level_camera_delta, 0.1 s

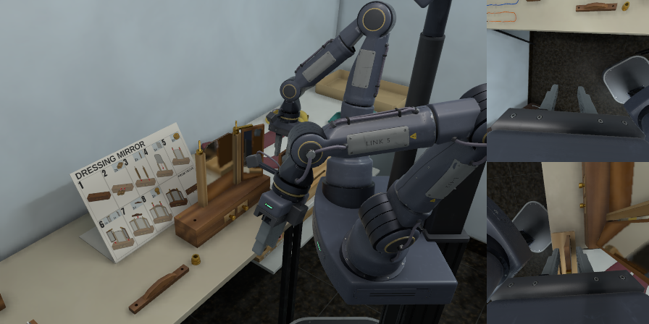R 132 768 1259, -10 99 -14, -77 1 64, 32. L 45 607 654, -32 94 -13, 57 30 76, 38. Base. Camera 983, 0 54 84, 100 0 0

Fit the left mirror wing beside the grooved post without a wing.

R498514497500499500500 L500500500
